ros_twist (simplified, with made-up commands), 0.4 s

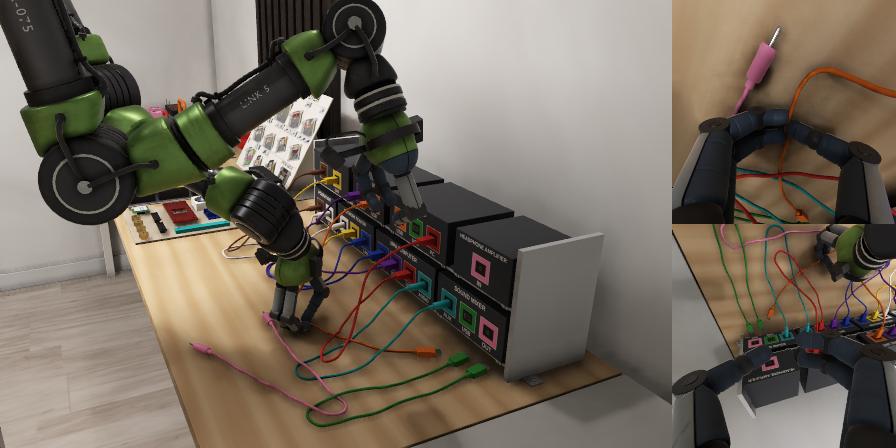R 498 -321 1027, 21 24 -95, -4 97 24, 24, tips 0 -21 130, 12 20 131, -12 20 131. L 438 -145 781, 2 -3 -100, 89 46 0, 0, tips 0 11 129, 12 -4 131, -12 -4 132. Base. Camera 114 -978 1305, 39 85 -36, 91 -42 0

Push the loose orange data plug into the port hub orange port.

right_twist: {linear: {x: 0.001, y: 0.000, z: 0.000}, angular: {x: 0.00, y: 0.00, z: 0.00}}
right_gripper: {position: 0.024}
right_thumb: {thumb_x: 0.000, thumb_y: 0.000, thumb_z: 0.000}
right_index: {index_x: 0.000, index_y: 0.000, index_z: 0.000}
right_middle: {middle_x: 0.000, middle_y: 0.000, middle_z: 0.000}
left_twist: {linear: {x: 0.001, y: -0.001, z: 0.000}, angular: {x: 0.00, y: 0.00, z: 0.00}}
left_gripper: {position: 0.000}
left_thumb: {thumb_x: 0.000, thumb_y: -0.017, thumb_z: -0.012}
left_index: {index_x: 0.000, index_y: 0.012, index_z: -0.009}
left_middle: {middle_x: 0.000, middle_y: 0.011, middle_z: -0.009}
cmd_vel: {linear: {x: 0.000, y: 0.000}, angular: {z: 0.000}}
